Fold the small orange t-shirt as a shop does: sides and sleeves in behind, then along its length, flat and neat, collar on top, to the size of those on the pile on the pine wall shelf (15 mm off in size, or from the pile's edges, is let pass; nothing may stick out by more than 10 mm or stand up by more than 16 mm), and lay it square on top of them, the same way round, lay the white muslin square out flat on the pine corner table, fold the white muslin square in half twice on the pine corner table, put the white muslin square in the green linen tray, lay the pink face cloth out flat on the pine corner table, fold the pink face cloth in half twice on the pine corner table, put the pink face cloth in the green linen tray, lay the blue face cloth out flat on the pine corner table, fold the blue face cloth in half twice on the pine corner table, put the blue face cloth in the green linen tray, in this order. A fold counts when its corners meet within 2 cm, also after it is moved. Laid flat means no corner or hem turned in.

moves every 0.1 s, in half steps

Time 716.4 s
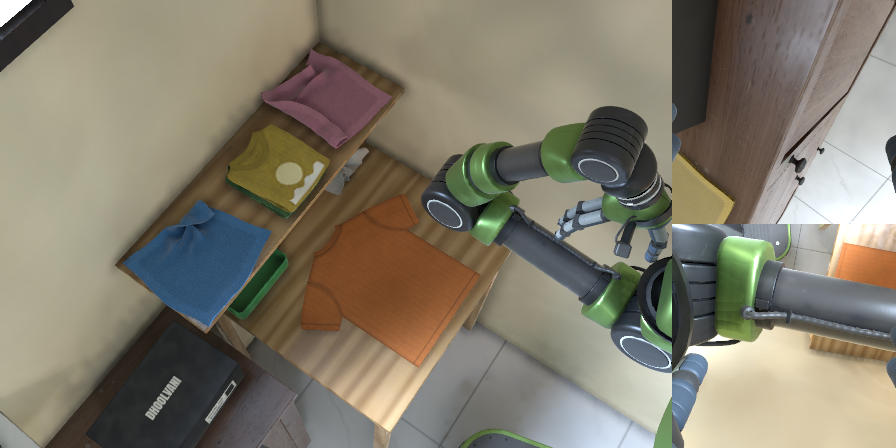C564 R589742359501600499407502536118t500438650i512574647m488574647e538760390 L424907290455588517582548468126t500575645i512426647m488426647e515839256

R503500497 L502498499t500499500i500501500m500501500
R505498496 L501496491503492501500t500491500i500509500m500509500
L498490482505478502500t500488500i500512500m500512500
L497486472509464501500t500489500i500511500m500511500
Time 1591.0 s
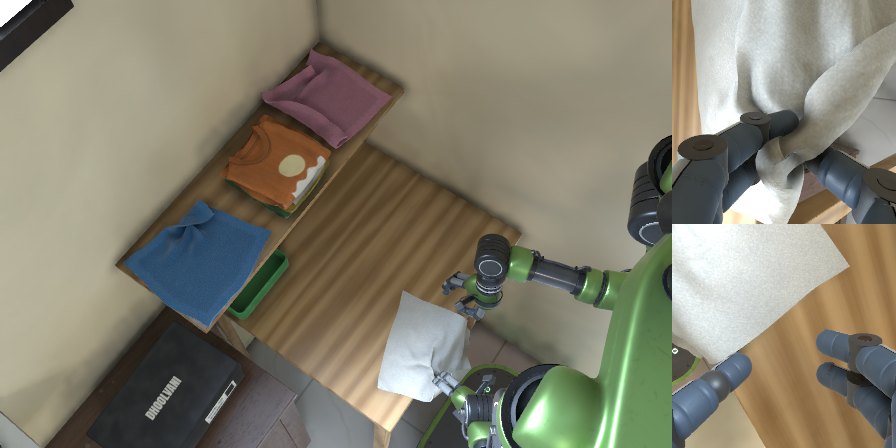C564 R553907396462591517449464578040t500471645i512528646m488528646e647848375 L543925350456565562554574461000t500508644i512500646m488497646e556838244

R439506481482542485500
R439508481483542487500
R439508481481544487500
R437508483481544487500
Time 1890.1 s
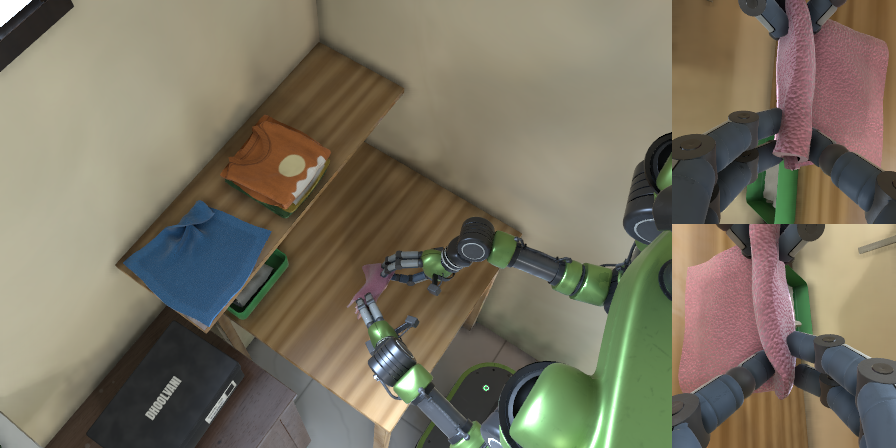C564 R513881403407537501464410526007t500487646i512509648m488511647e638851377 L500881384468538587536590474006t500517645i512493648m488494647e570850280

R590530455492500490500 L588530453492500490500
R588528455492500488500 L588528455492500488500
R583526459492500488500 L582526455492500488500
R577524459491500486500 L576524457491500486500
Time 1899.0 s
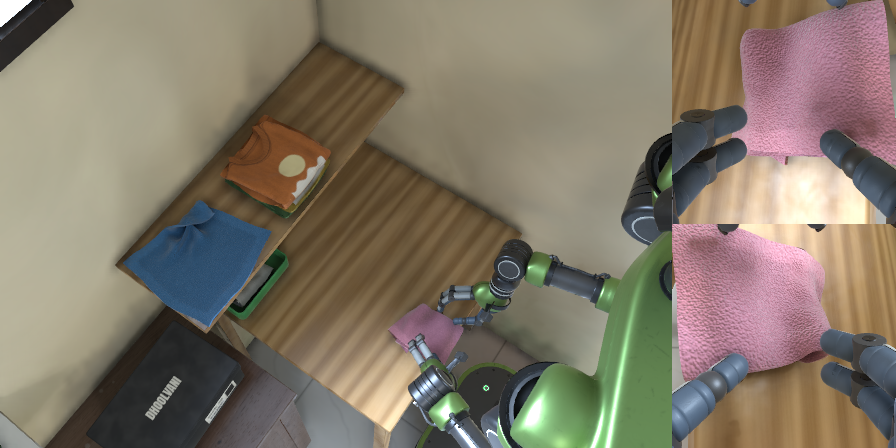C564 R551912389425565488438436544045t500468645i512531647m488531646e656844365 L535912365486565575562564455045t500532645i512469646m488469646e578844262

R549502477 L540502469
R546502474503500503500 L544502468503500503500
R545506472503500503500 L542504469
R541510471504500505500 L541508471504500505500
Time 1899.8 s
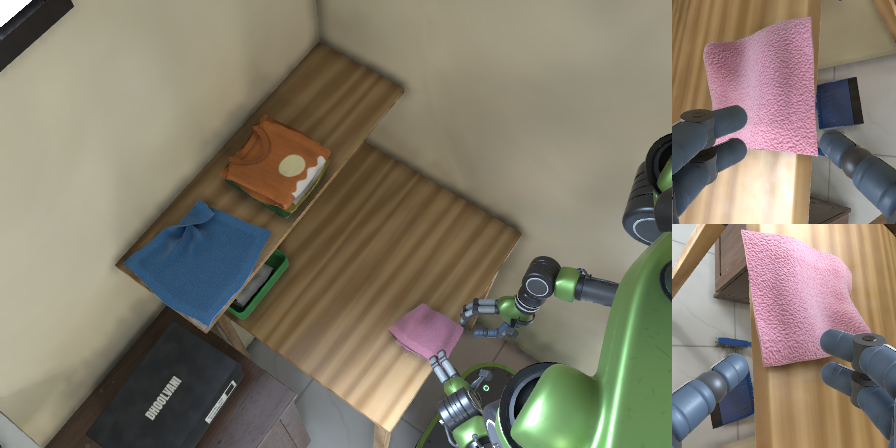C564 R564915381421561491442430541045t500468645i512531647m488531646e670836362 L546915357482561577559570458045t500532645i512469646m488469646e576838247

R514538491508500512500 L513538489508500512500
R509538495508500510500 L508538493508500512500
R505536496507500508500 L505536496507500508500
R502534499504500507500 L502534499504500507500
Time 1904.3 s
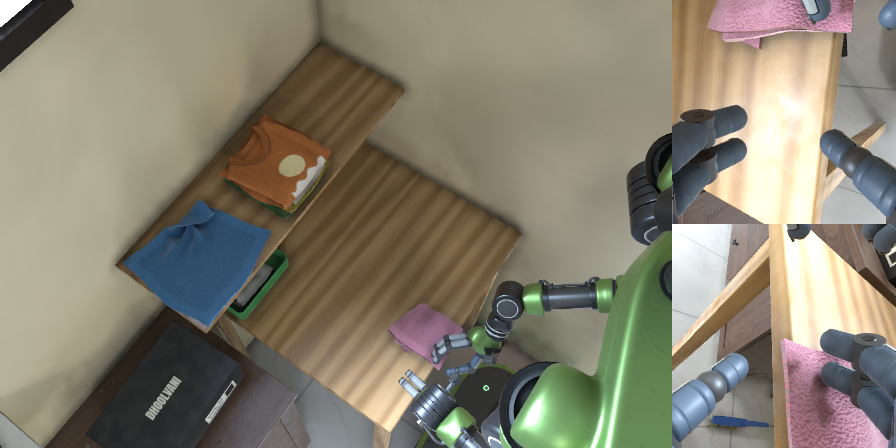C564 R545925361418545464443428540045t500468645i512531647m488531646e656845380 L527912343472579554567556452045t500532645i512469646m488469646e588840260

R471502520
R478494516
R485486511
R491478505
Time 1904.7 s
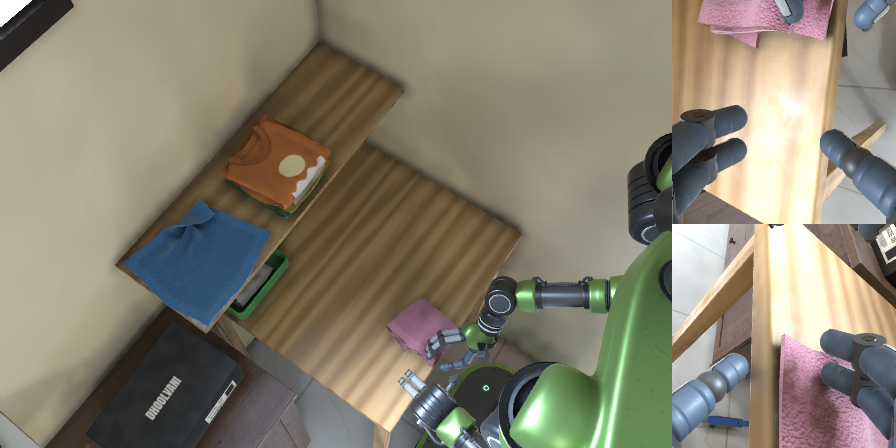C564 R542924363418545464443428540045t500468645i512531647m488531646e653847378 L527912343472579554567556452045t500532645i512469646m488469646e588840260

R495476504
R499478503
R498478501
R498480501
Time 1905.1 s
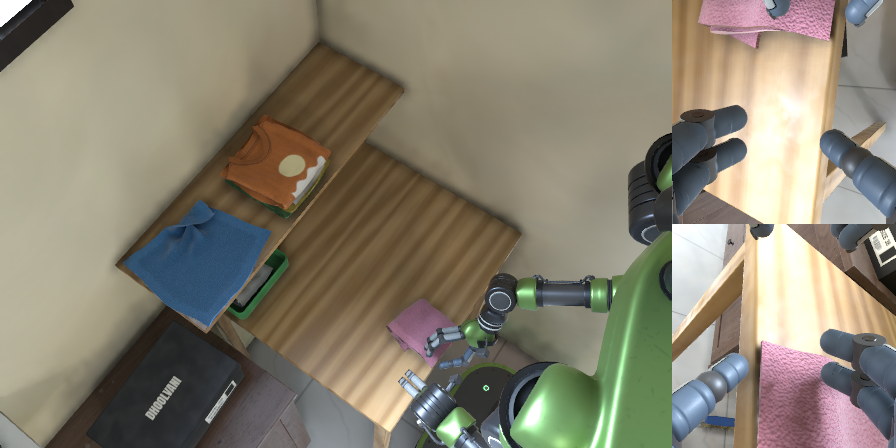C564 R541921364418545464443428540045t500468645i512531647m488531646e654846378 L527912343472579554567556452045t500532645i512469646m488469646e588840260

R498482501
R498486501
hold
hold
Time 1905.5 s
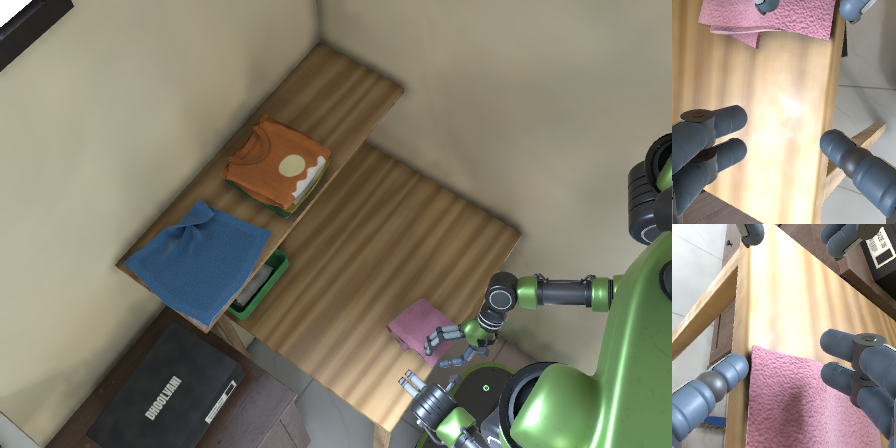C564 R541919364418545464443428540045t500468645i512531647m488531646e654846378 L527912343472579554567556452045t500532645i512469646m488469646e588840260

hold
R500500500
hold
Rt500504500i500496500m500496500
R502502499i500495500m500495500
R504504499t500505500i500495500
R506504498t500504500i500495500m500495500
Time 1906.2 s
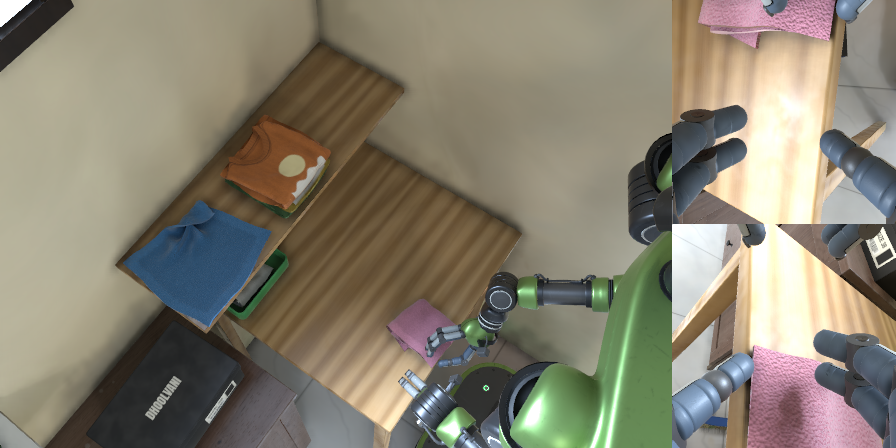C564 R541919364418545464443428540037t500473645i512526646m488526646e654846378 L527912343472579554567556452045t500532645i512469646m488469646e588840260

R505506496t500504500i500495500m500495500
R505506496t500504500i500495500m500495500
R505506496t500504500i500495500m500495500
R505506496t500504500i500495500m500495500
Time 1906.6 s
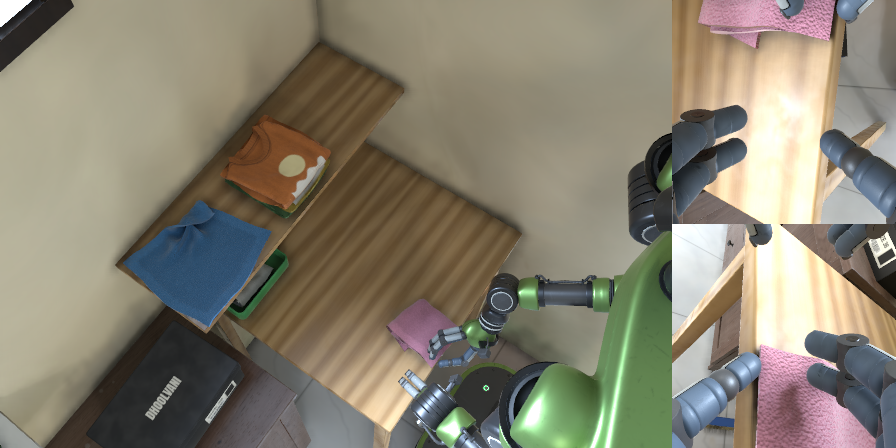C564 R542920363418545464443428540026t500477645i512521646m488521646e655846378 L527912343472579554567556452045t500532645i512469646m488469646e588840260

R505506496t500504500i500495500m500495500
R505506496t500504500i500495500m500495500
R505506496t500504500i500495500m500495500
R505506496t500504500i500495500m500495500
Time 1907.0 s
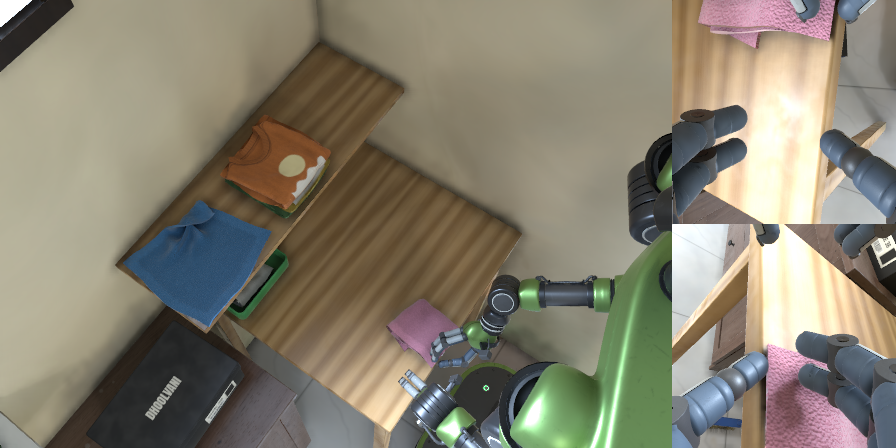C564 R543921363418545464443428540016t500482645i512515647m488515646e655846378 L527912343472579554567556452045t500532645i512469646m488469646e588840260

R505506496t500504500i500495500m500495500
R505506496t500504500i500495500m500495500
Rt500504500i500495500m500495500
R506504498t500504500i500495500m500495500
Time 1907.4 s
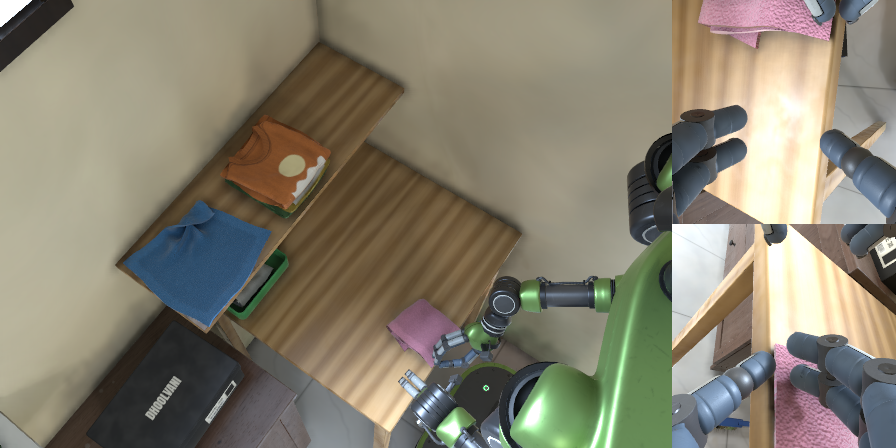C564 R543922362418545464443428540006t500487645i512510647m488510647e655846379 L527912343472579554567556452045t500532645i512469646m488469646e588840260

R506504498t500504500i500495500m500495500
R505506496t500504500i500495500m500495500
Rt500504500i500495500m500495500
Rt500504500i500495500m500495500
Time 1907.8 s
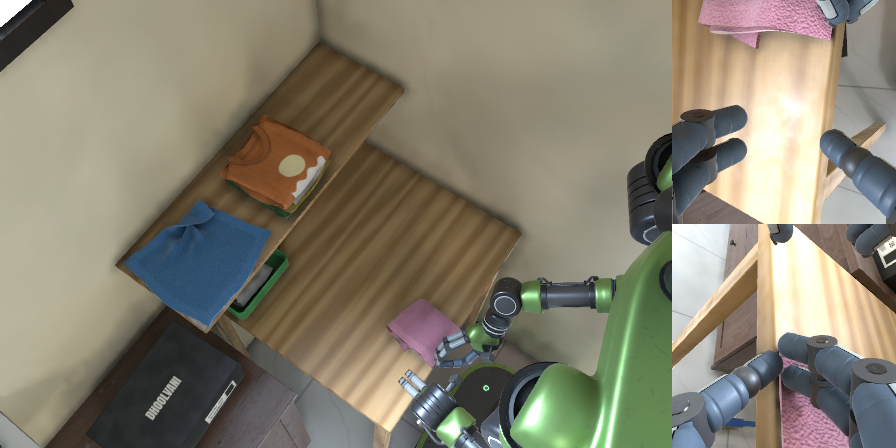C564 R544923362418545464443428540000t500491645i512504647m488505647e656846379 L527912343472579554567556452045t500532645i512469646m488469646e588840260

Rt500504500i500495500m500495500
Rt500504501
Rt500505500
Rt500506500
Rt500504498i500495498m500495498
Rt500508495i500492496m500491496
Rt500512493i500489494m500488494
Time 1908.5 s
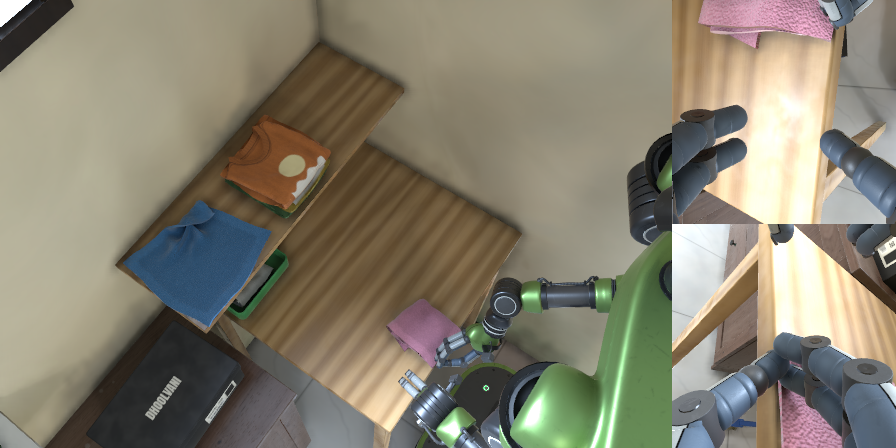C564 R544923362418545464443428540000t500495645i512502647m488502648e656846379 L527912343472579554567556452045t500532645i512469646m488469646e588840260

Rt500514493i500488494m500487494
hold
hold
Rm500488494
Rt500512494
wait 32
R501496502t500510495i500491496m500490495
R501490502t500498498i500503498m500503498
R499484504t500480501i500520500m500520500
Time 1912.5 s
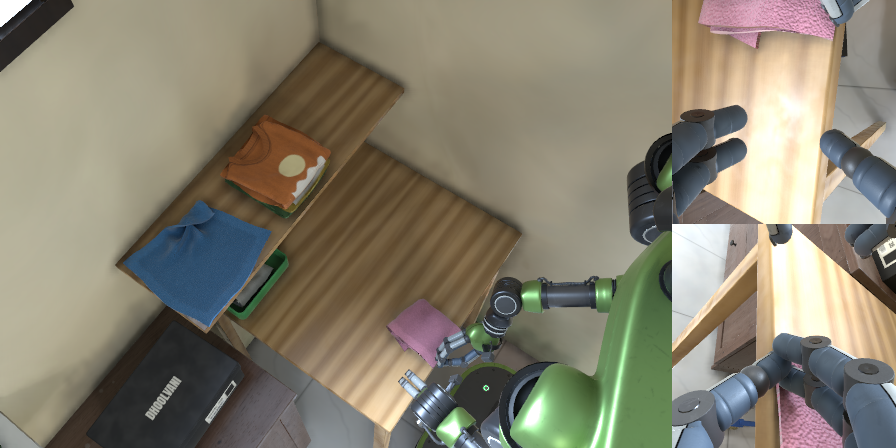C564 R544922362418545464443428540000t500495644i512503646m488503646e656846379 L527912343472579554567556452045t500532645i512469646m488469646e588840260

R497482503t500477501i500526500m500526500
R499482503t500475501m500524500
R503488501i500516500m500516500
R509494501502502499500
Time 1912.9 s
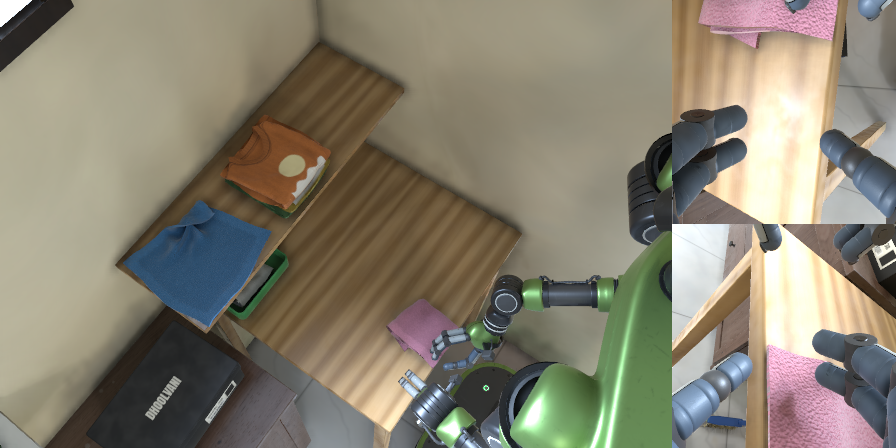C564 R544920362418545464443428540041t500470645i512528647m488528647e657845378 L527912343472579554567556452045t500532645i512469646m488469646e588840260

R513502500
R518508496504504499500
R520514495
R518516496504504499500
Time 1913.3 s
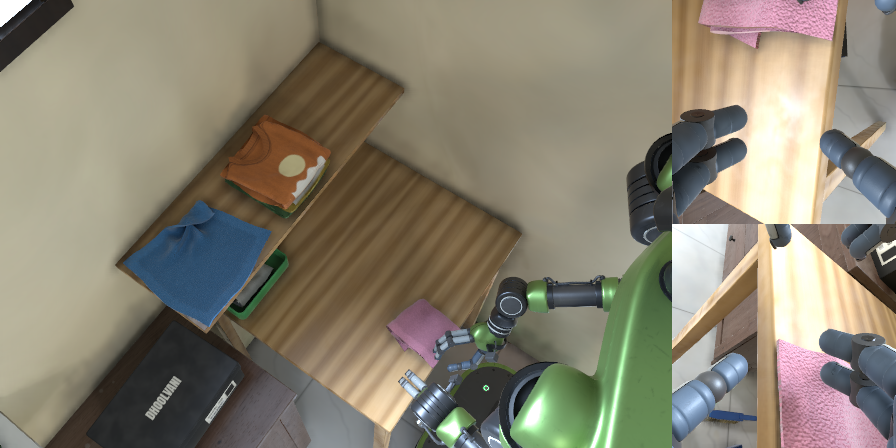C564 R547921362418546467443428540045t500468645i512530647m488531647e659844379 L527912343472579554567556452045t500532645i512469646m488469646e588840260

R514518497503504497500
R510520499503504497500
R508520499503504497500
hold
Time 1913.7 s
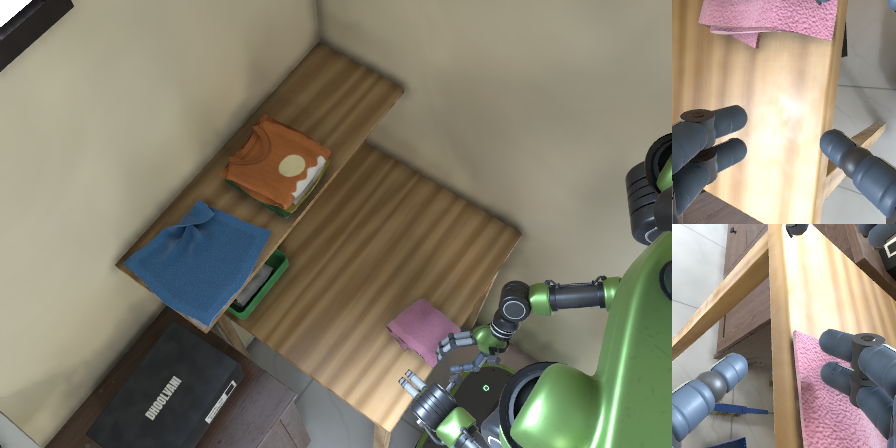C564 R548924362418548469443428540045t500468645i512530647m488531647e660844380 L527912343472579554567556452045t500532645i512469646m488469646e588840260

R504508501502502499500
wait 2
R500500500
hold
R498500501499500498500
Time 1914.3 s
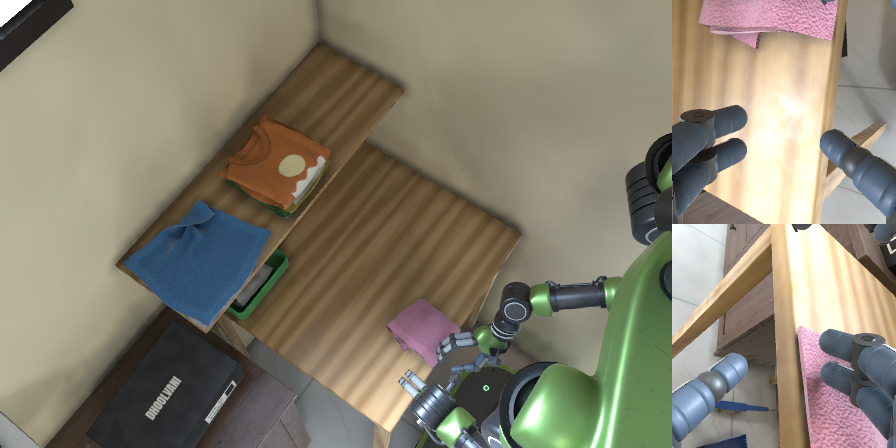C564 R549925362418548470443428540045t500468645i512530647m488531647e660844381 L527912343472579554567556452045t500532645i512469646m488469646e588840260

R494496502496502495500
R489494506494502487500
R485490507490502484500
R484490510489502480500
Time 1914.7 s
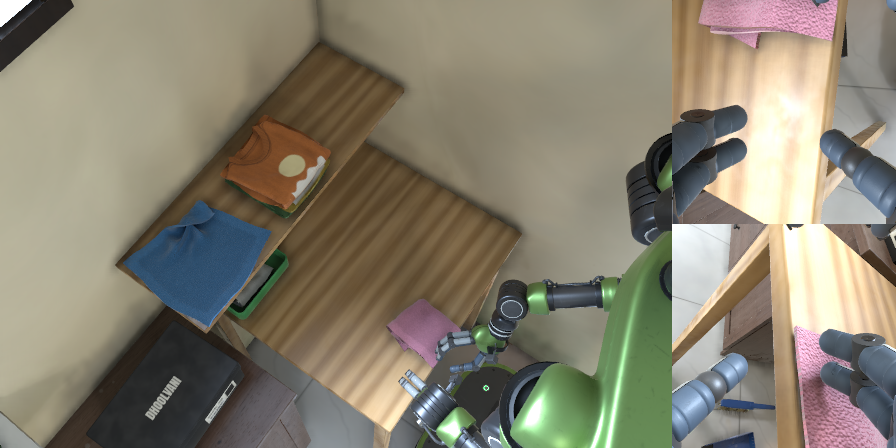C564 R548924362420551469440432542045t500468645i512530647m488531647e658845380 L527912343472579554567556452045t500532645i512469646m488469646e588840260

R484488510489502480500
R484488510489502480500
R484488510489502480500
R484490510489502480500
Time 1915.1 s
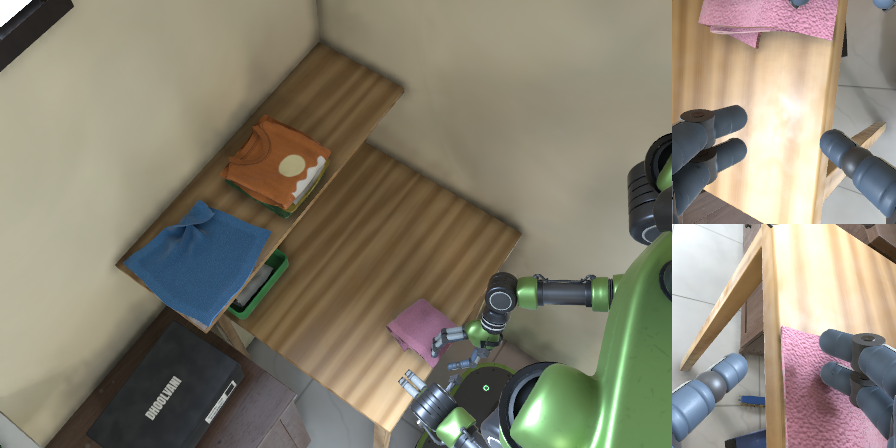C564 R545922364425557467434441547045t500468645i512530647m488531647e654846378 L527912343472579554567556452045t500532645i512469646m488469646e588840260

R488498508
R491506505
R495514504
R495516504
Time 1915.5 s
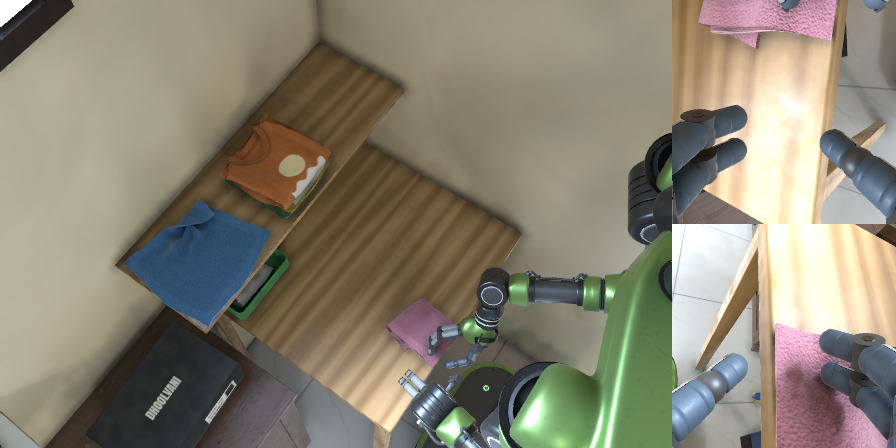C564 R544923365428561465431447549045t500468645i512530647m488531647e650848378 L527912343472579554567556452045t500532645i512469646m488469646e588840260

R497518503
R499518503
R498512501
R500508500m500499500
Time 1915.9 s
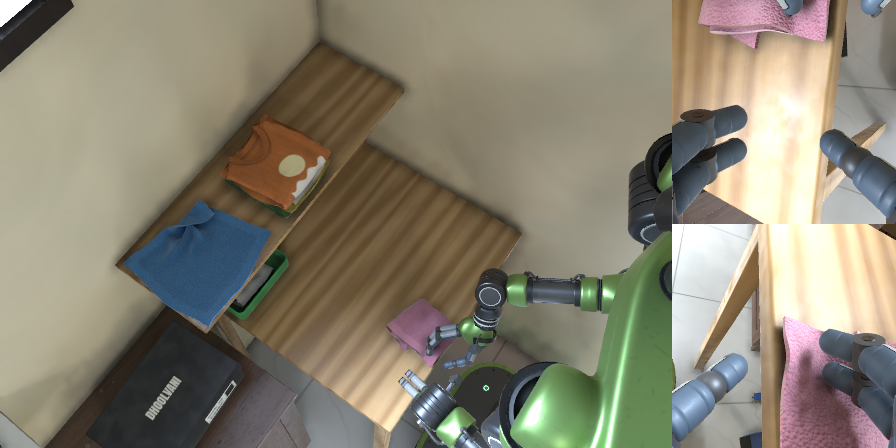C564 R543925365428560466431446549046t500468645i512530647m488532647e649848378 L527912343472579554567556452045t500532645i512469646m488469646e588840260

R504506499500500500500
R505506496503500501500
R509506495m500497500
R510506492503500503500
